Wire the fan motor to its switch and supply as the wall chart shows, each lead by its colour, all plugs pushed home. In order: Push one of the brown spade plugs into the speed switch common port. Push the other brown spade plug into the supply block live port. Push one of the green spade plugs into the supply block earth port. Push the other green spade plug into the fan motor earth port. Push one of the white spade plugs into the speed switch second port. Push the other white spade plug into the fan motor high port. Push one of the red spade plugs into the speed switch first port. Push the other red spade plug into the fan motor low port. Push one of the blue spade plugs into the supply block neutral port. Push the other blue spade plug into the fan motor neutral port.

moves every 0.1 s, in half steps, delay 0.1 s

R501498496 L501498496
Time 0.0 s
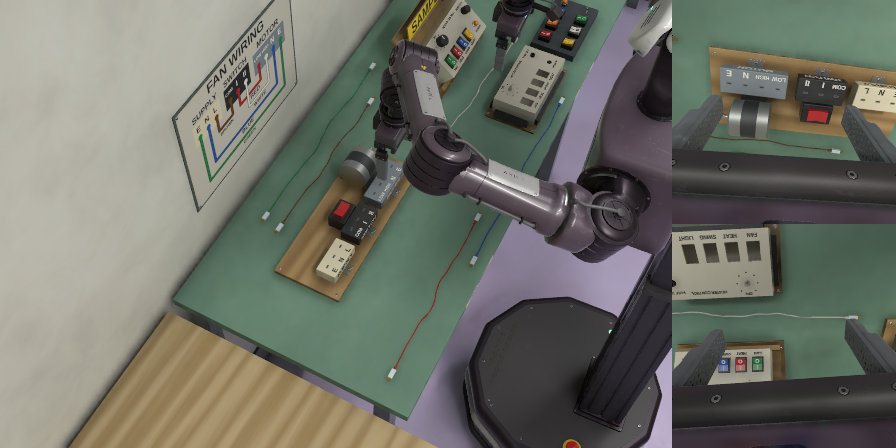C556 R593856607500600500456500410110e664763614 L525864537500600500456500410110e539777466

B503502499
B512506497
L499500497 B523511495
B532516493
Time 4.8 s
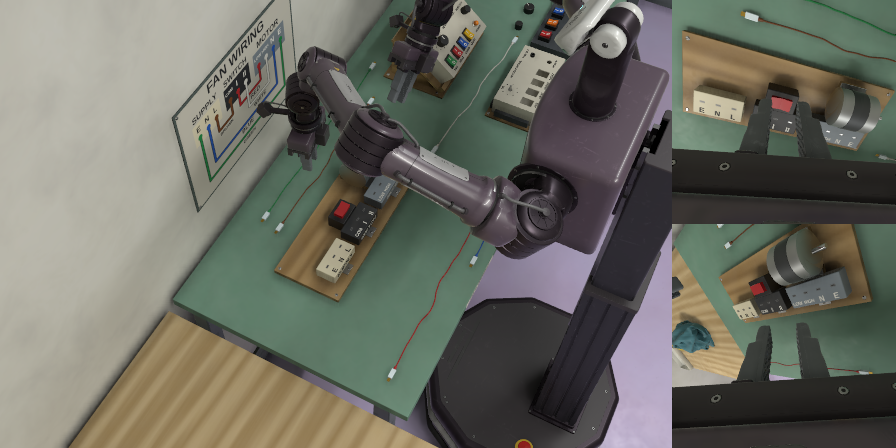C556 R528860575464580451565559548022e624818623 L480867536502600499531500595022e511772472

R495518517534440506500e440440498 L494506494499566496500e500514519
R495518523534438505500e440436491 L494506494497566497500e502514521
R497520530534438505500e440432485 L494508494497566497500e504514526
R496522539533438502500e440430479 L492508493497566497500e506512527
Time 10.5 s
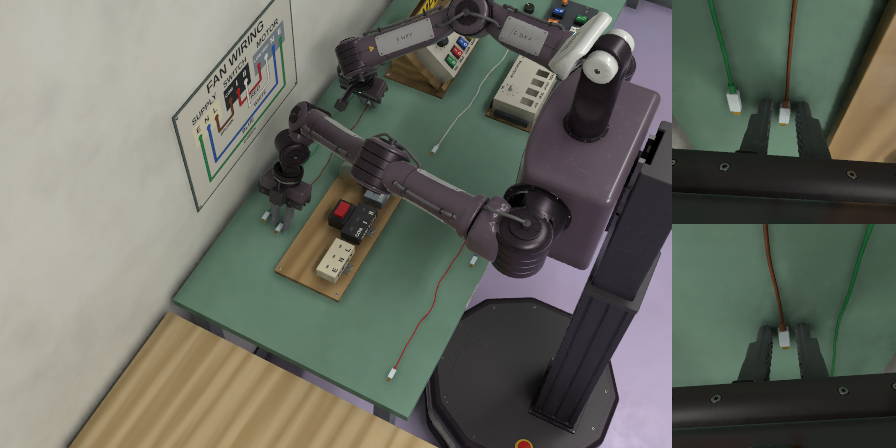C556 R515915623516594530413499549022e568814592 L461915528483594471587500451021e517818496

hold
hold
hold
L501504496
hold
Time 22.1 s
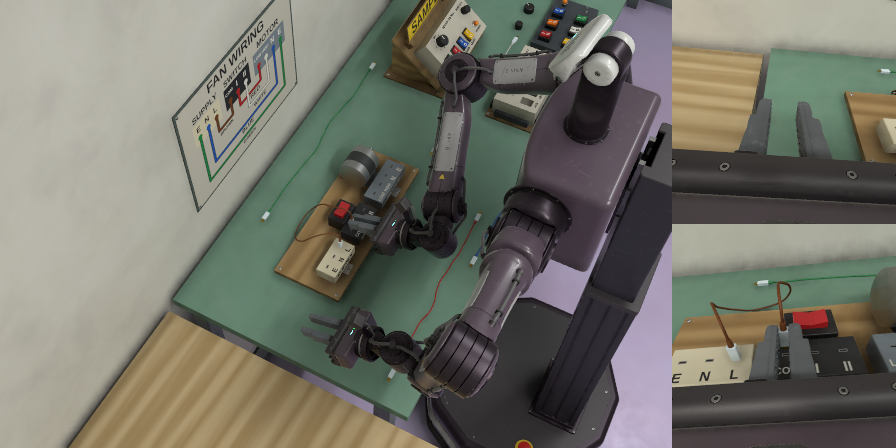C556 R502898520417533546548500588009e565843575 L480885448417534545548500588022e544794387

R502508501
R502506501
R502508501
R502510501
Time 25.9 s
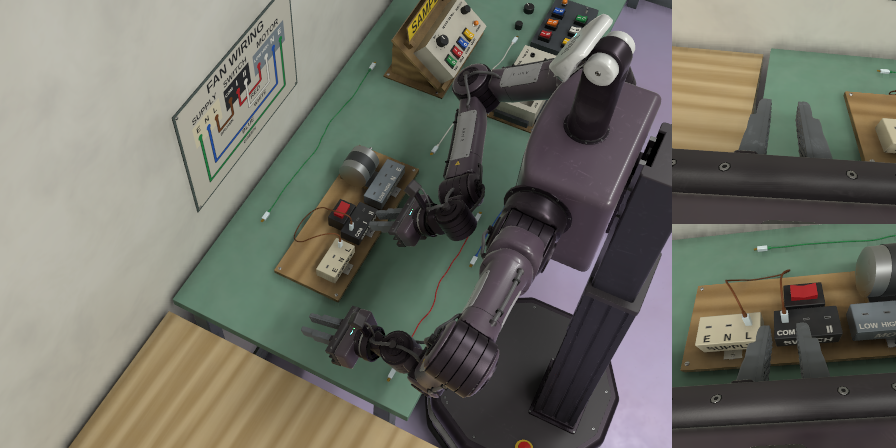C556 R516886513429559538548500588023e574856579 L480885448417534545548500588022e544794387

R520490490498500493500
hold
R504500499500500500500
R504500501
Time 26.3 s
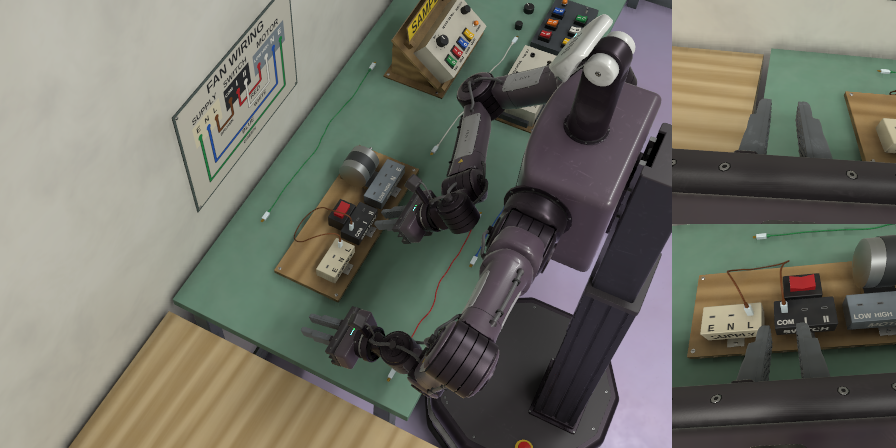C556 R518884511433564537548500588023e577861578 L480885448417534545548500588022e544794387

hold
hold
R502498501
B503498500
B511491501
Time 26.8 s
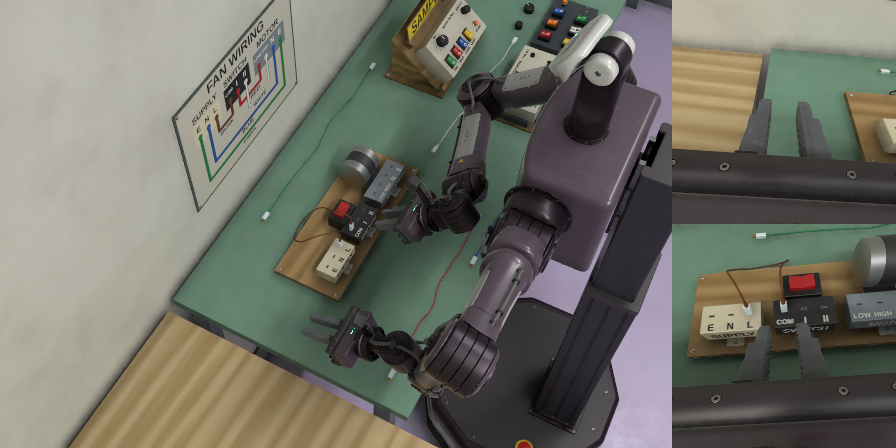C556 R519884511433564537548500588023e577861578 L480885448417534545548500588022e544794387

B519485501
B519485501
B511492500
hold
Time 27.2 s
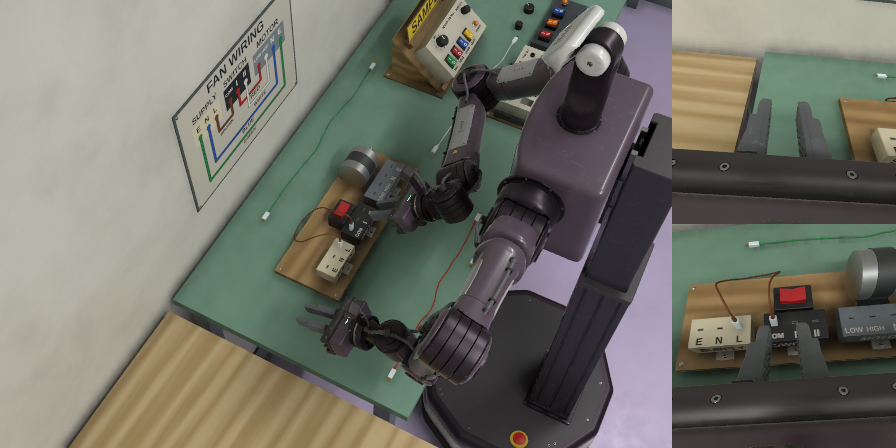C556 R515885519433564537548500588023e574861585 L476885456417534545547500588022e541794394

hold
hold
hold
hold
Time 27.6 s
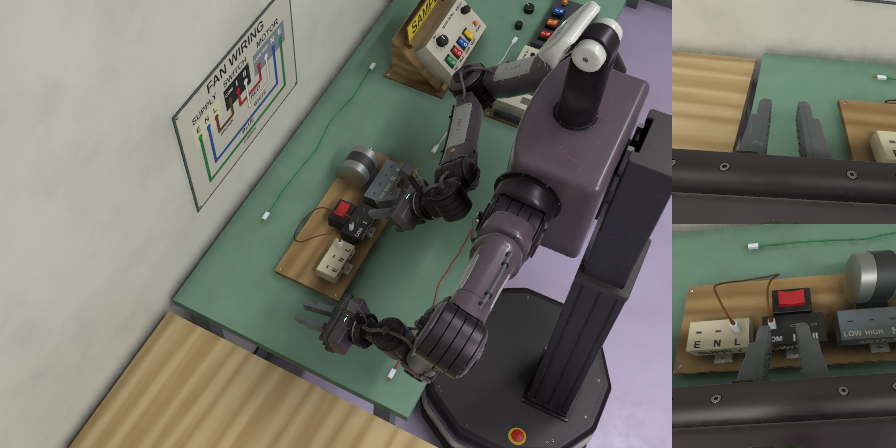C556 R515884518432564537548500588023e573861585 L477885455417533545547500588022e541794395

hold
hold
hold
hold
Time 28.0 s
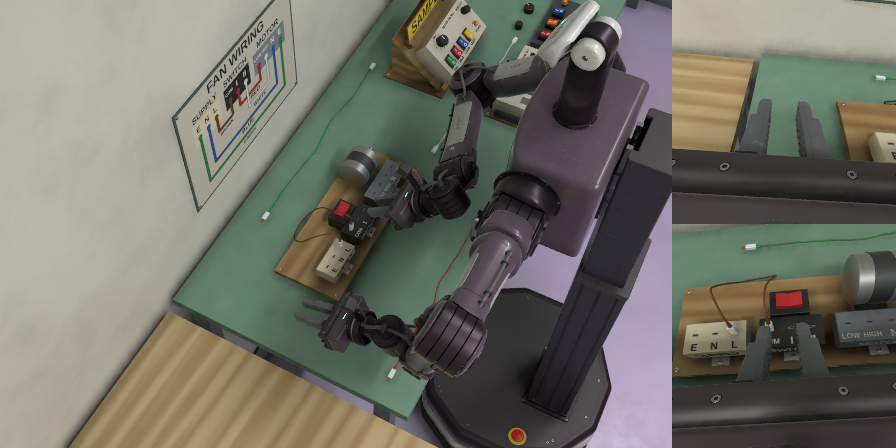C556 R515885519433564537548500588023e573861586 L476885457417534545547500588022e541794395

R500498519502502501500 L494498519501504498500
R499494544506502502500 L485498541499508496500
R499486571514504509500 L468498568499516491500
R499480590525502514500 L457498589502524488500
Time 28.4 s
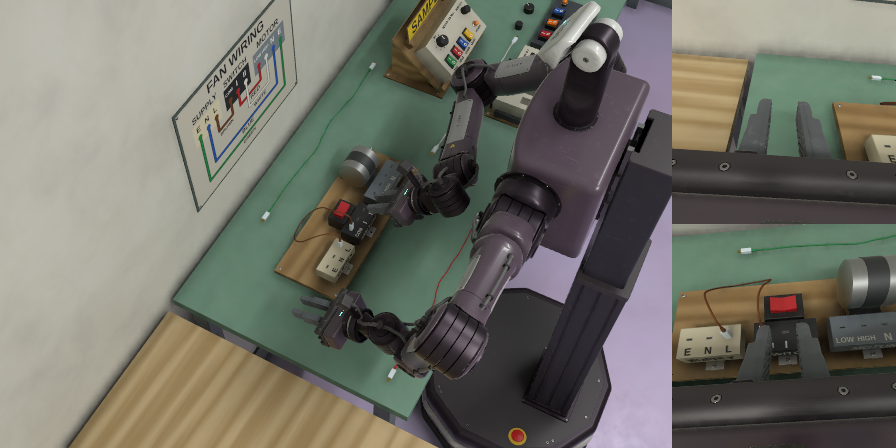C556 R514884523433563539548498587023e574860589 L474885460419535547550499587022e541794395

R494482591528486517500 L452498598504530487500
R493486582526466517500 L456496599507536485500
R494492573522454509500 L466496602510540488500
R493496567519448500500 L474496603513544492500
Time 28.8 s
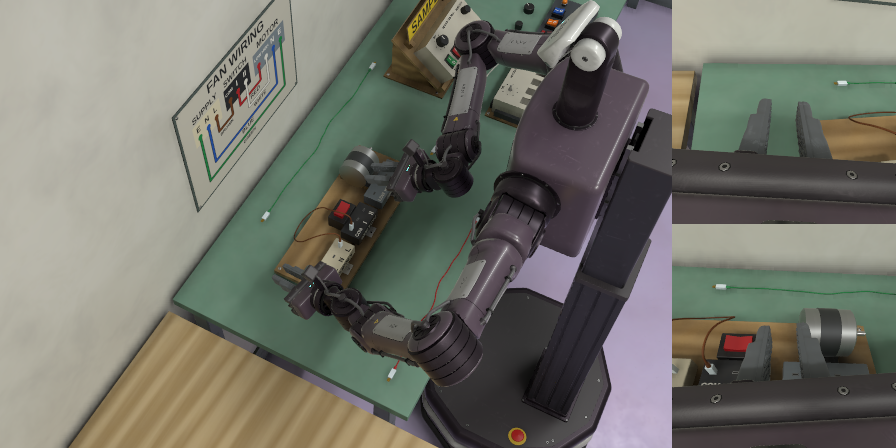C556 R513881540424548543543488590023e577844607 L465885478432540562565493576022e539802394

R493498563516448490500 L487496601514548496500
R491500560516450482500e598430569 L499498596512552502500
R491502560517450478500e610460558 L511498585501552504500
R491504562518452476500e596468541 L518498575486550506500
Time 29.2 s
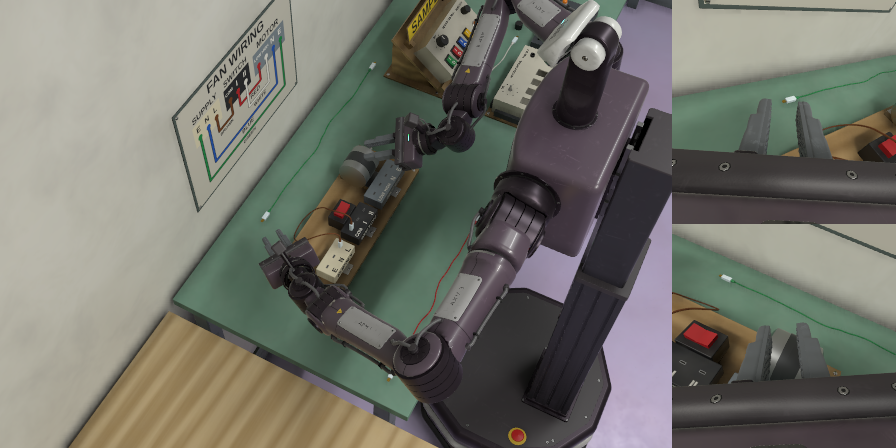C556 R510880557413547514500472596023e594822626 L460885504464535587589484543022e533823396

R492506567519454472500e569462522 L521498565474546509500
R491506568520456469500e541456511 L522500555467544511500
R490506572523460467500 L522502549458542514500
R489506574525462468500 L522502545450538518500
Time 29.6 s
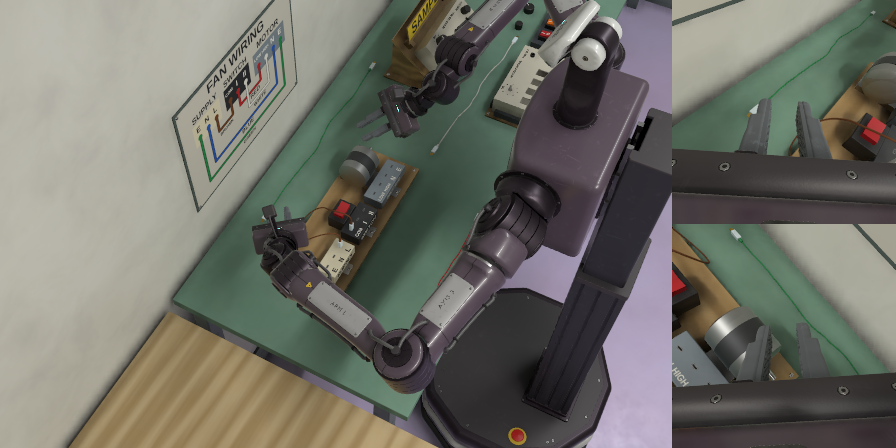C556 R508882572424564493461463584023e611814632 L463885519494548588599494511022e524836406

R490510579523466465500 L516504543444534518500
R488510584524472464500 L508504540441530519500
R488512591523480461500 L502506540438524518500e429450626
R490512591523486459500 L495508536438516518500e436422635
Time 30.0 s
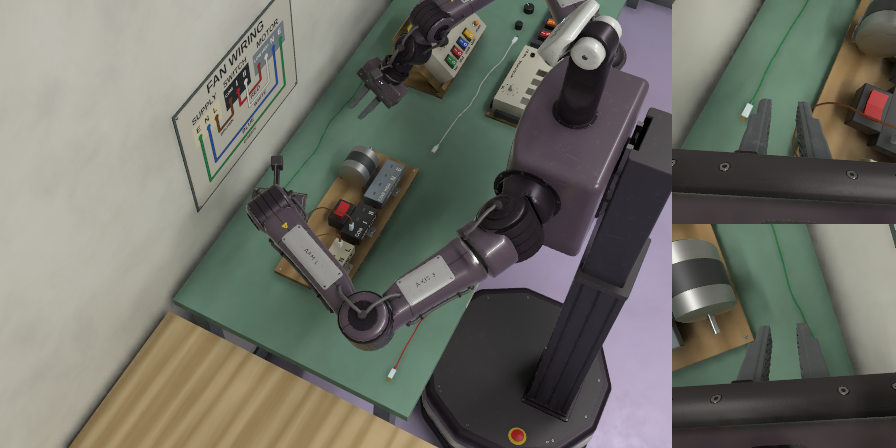C556 R505884590446583489431463563023e607806630 L466886529505578562598507483022e508835427

R490514591521490459500 L486504531445512516500e458422634
R491516587521494460500 L481506526454512513500e478432629
R492520579518496462500 L479518521457514511500e493436634
R494526572518496464500 L474526517457516510500e509450645
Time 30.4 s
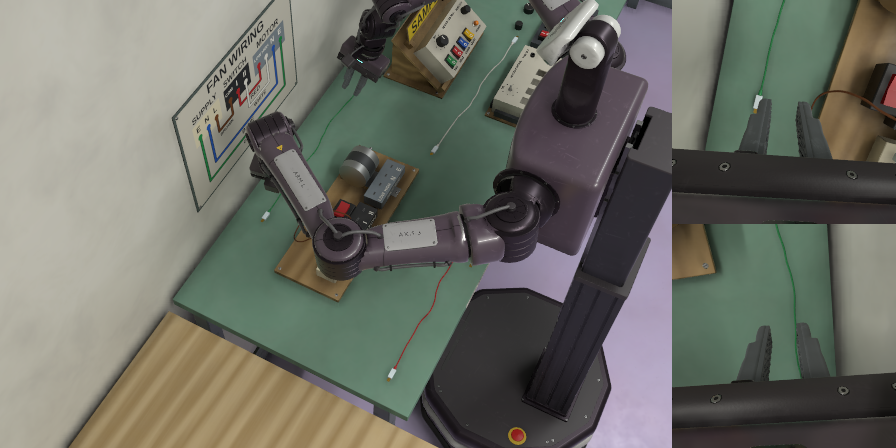C556 R503887608472596498418477552023e591799622 L464888536501596528595508470022e498819455

R496536560517498467500 L469534511460518508500e525470646
R498542546513498473500 L474542504464518508500e539494642
R502546528511500478500 L478540497472514508500e543514616
R503542516511500485500 L487538494481510507500e540526586
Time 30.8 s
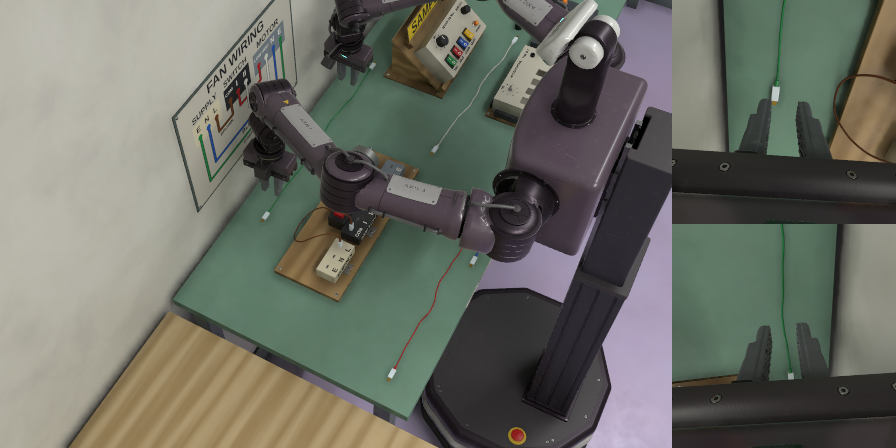C556 R501895624501599510412496548023e572803608 L456896539495600493589501455022e503812485

R505536506507500492500 L496534492491506503500e527528555
R504528499 L502528494e515520526
R506514500 L504516493e507512513
hold
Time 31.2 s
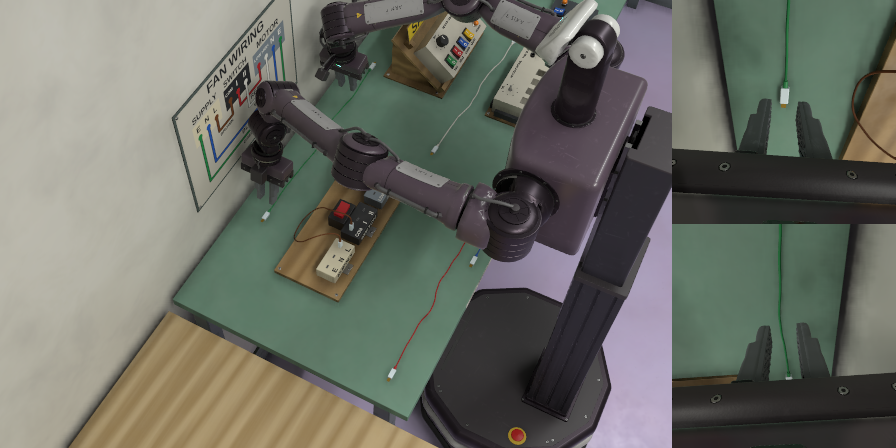C556 R501904626508599515412500548023e565810601 L453904539492599485587500450022e508815496

hold
hold
hold
hold
L506498494
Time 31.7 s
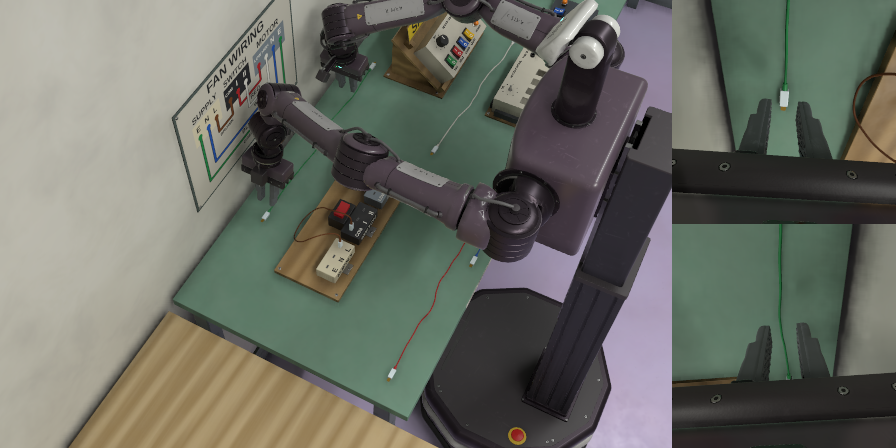C556 R501904627508599515412500548023e565810601 L454904539492599485587500450022e508815496

R506498495 L509498492
hold
hold
hold
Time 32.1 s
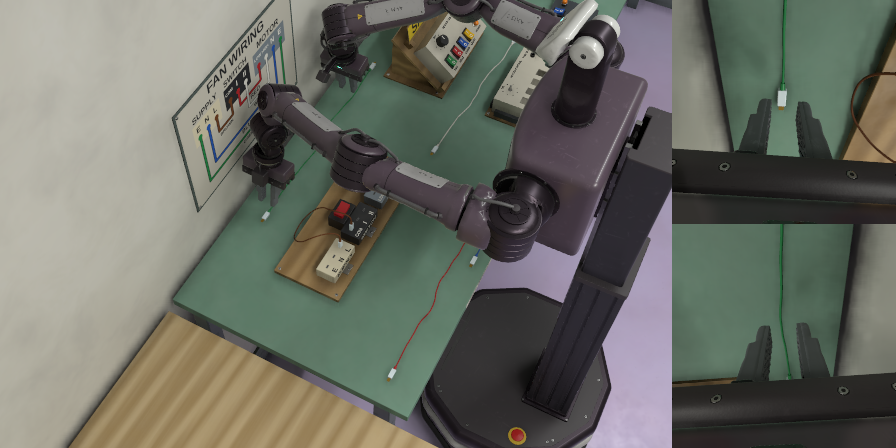C556 R501904626508599515412500548023e565810601 L454904538492599485587500450022e507814495

L502510492
L499522489500498500500
L499530489500496500500
L501532490
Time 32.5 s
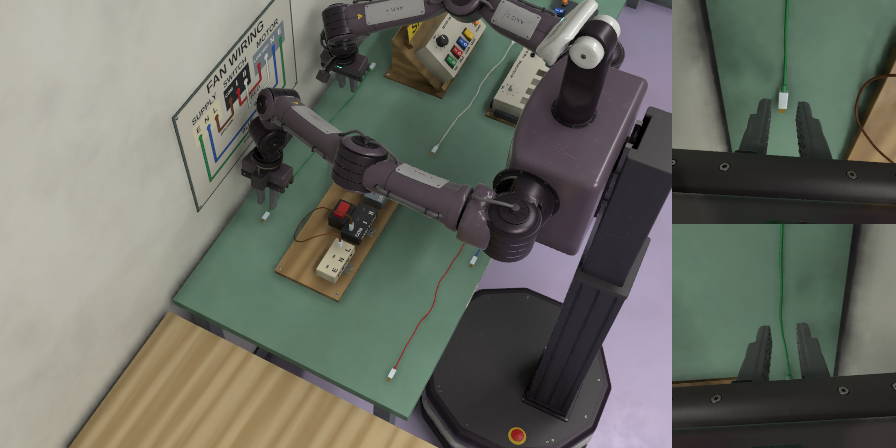C556 R501904626508599515412500548023e565810601 L453908537492599485587500451022e508816495

L501530490
L501526490
L503520490499498502500
L504514493
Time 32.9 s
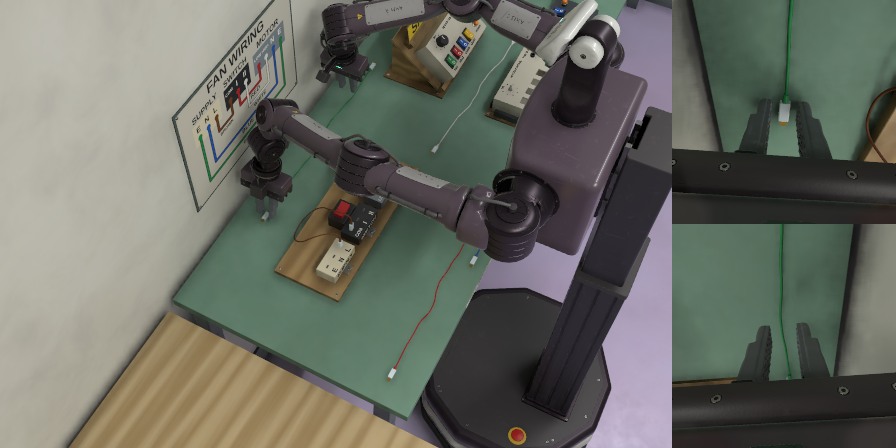C556 R501904626508599515412500548023e565810601 L452915536492598485588500452022e509821497

hold
hold
hold
hold
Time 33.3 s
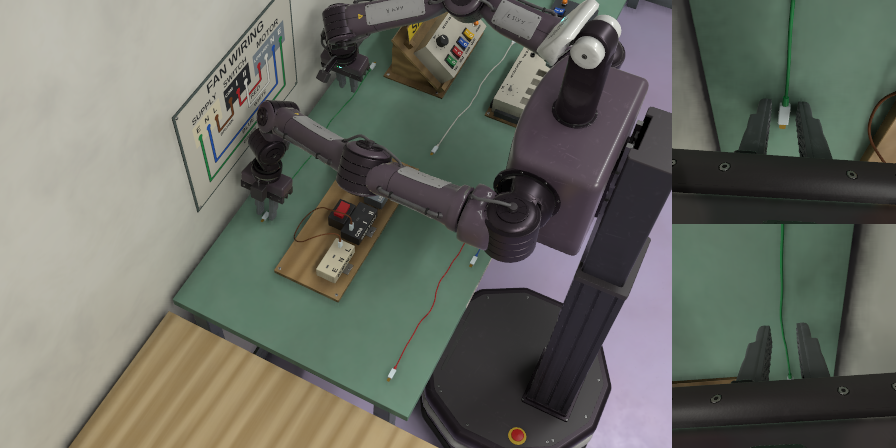C556 R501904626508599515412500548023e565810601 L452915536492598484588500453022e510823498

L504502493500500500478
hold
hold
hold
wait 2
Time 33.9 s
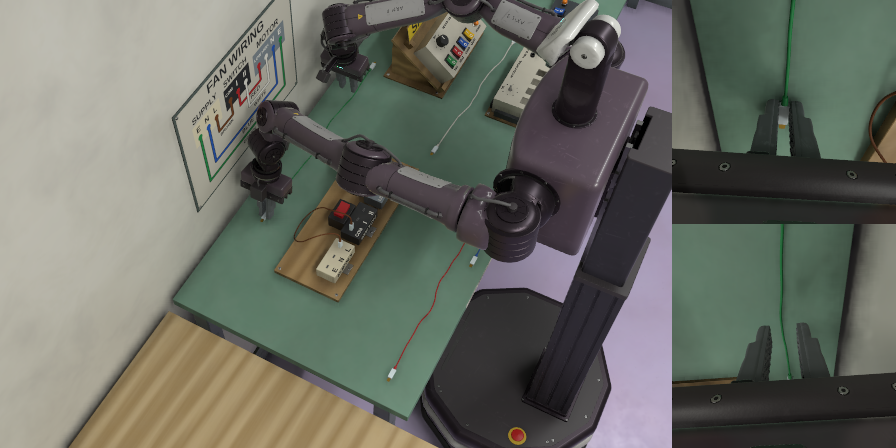C556 R501904626508599515412500548023e565810601 L452915536492598484588500453009e510823498

R505498497
hold
hold
L504494487
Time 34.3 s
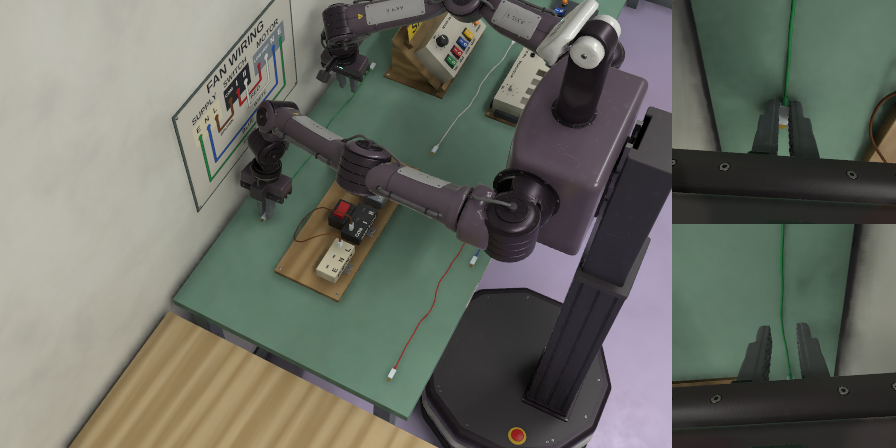C556 R501904626508599515412500548023e565810601 L452915536492598484588500453008e510823498

L500484473
L492476447
L484478424
L480486412
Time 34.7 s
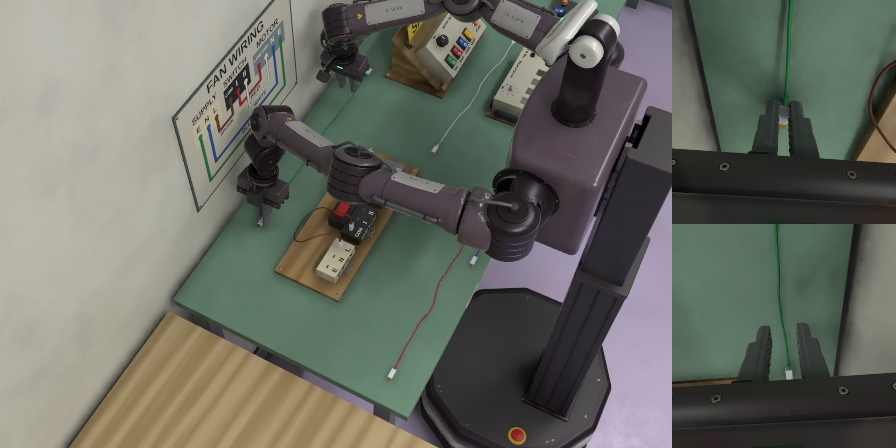C556 R501904627508599515412500548023e565810601 L450912528491598484588500453008e505819490

L480494412
L482496423
L484496438
L490496457
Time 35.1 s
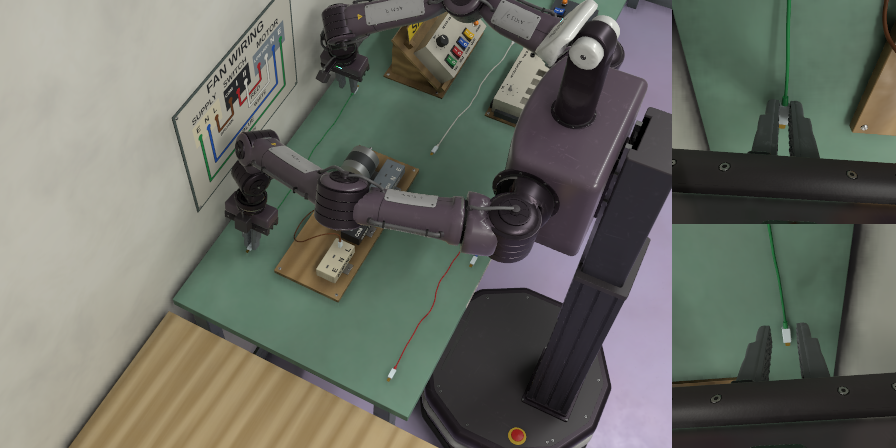C556 R501904626508599515412500548023e565810601 L445911511492598485588500453008e500814474

L496498472
L500498485
hold
hold
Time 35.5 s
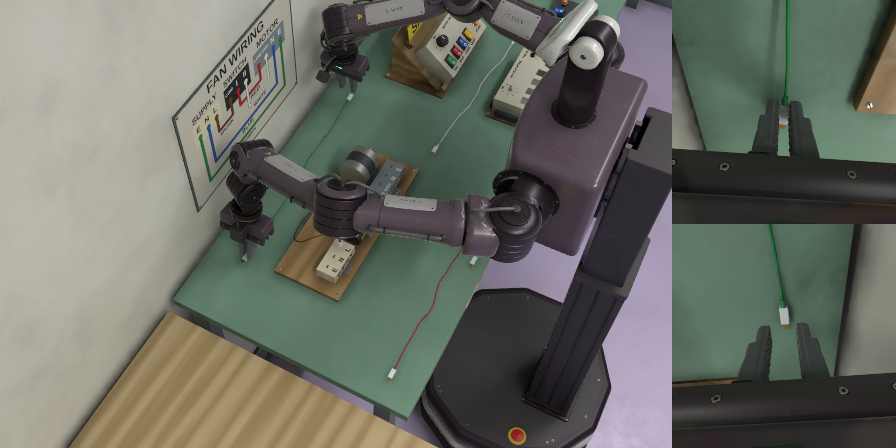C556 R501904626508599515412500548023e565810601 L443911506492598484588500453008e499813469

hold
hold
L504498501
L503498503
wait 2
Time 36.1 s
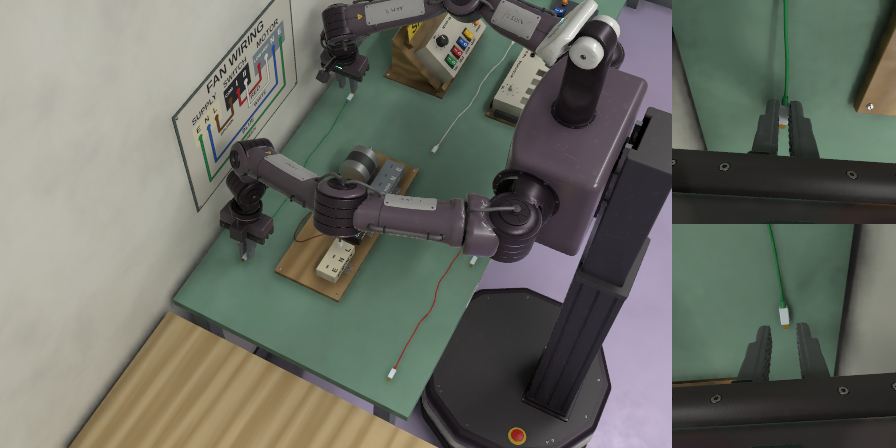C556 R501904626508599515412500548023e565810601 L443911506492598484588500453008e499813469

L503498499
hold
R504504499
R504516499500498500500
R504526499
R506532502500498500500
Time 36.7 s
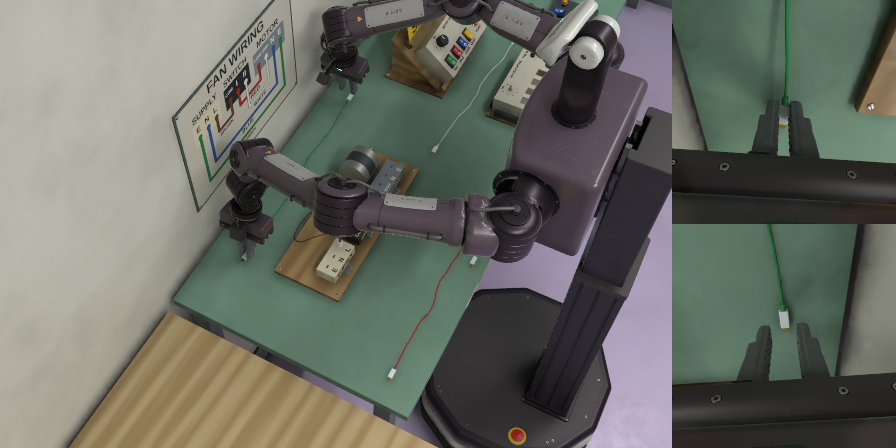C556 R501907626508599515412500547023e565811601 L443911506492598484588500453008e499814470

R506534502
R506530500
R506524500
R506516502
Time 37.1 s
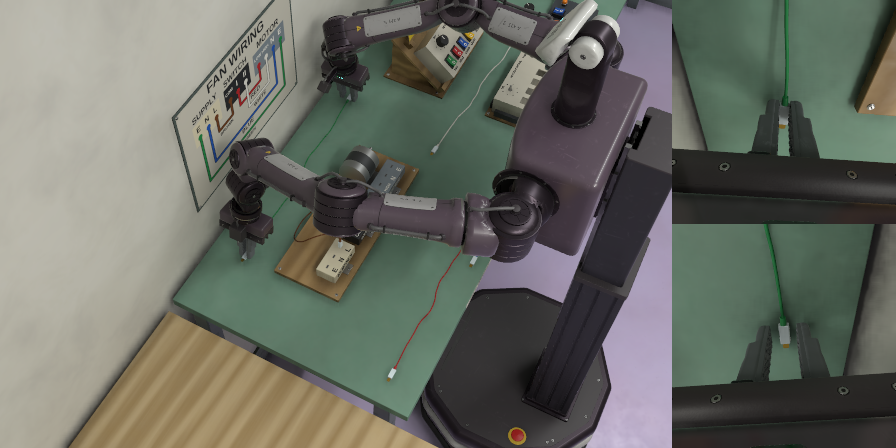C556 R501914627508599515411500547023e564816600 L443911506492598484588500453008e499814470

R506510502
hold
hold
hold
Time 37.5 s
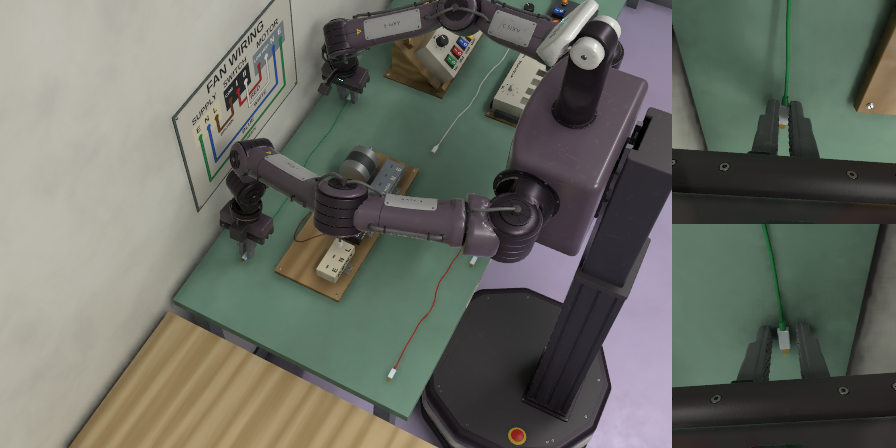C556 R502916627508599515411500547022e564818599 L443911506492598484588500453008e499814470

R506502500500498500478
hold
hold
hold
hold
